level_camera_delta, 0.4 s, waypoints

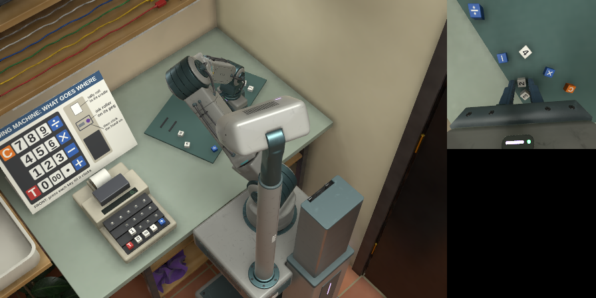R -17 1642 1272, 0 100 0, -64 0 77, 28. Base. Camera 1674, -2 82 57, 100 3 0

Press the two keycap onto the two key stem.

R500504500500500500500 B500500500
